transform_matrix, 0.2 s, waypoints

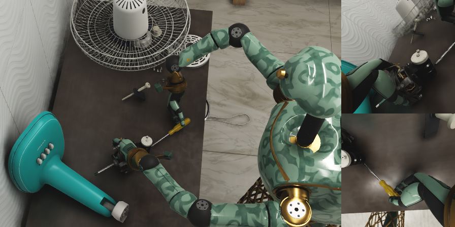R 374 -174 34, -46 78 -42, 31 -31 -90, 10, tips 15 27 105, 16 51 106, 4 49 105. L 531 -36 49, 13 -11 -99, -68 72 -17, 71, tips 4 1 103, 19 -84 106, 3 -81 105. Camera 373 714 1615, 2 -50 -86, -100 -9 3
right matrix: 0.834 0.308 -0.458 0.374 0.543 -0.306 0.782 -0.174 0.101 -0.901 -0.422 0.034; gripper: 0.010; thumb: 0.015 0.027 0.105; index: 0.016 0.051 0.106; middle: 0.004 0.049 0.105
left matrix: -0.724 -0.676 0.134 0.531 -0.689 0.717 -0.106 -0.036 -0.025 -0.169 -0.985 0.049; gripper: 0.071; thumb: 0.004 0.001 0.103; index: 0.019 -0.084 0.106; middle: 0.003 -0.081 0.105

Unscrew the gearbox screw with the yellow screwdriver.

right matrix: 0.834 0.307 -0.458 0.377 0.542 -0.306 0.783 -0.171 0.101 -0.901 -0.422 0.037; gripper: 0.001; thumb: 0.015 0.044 0.099; index: 0.017 0.036 0.100; middle: 0.004 0.046 0.103
left matrix: -0.729 -0.673 0.127 0.530 -0.684 0.721 -0.109 -0.037 -0.018 -0.166 -0.986 0.044; gripper: 0.056; thumb: 0.015 -0.047 0.094; index: 0.017 -0.054 0.107; middle: 0.003 -0.064 0.104
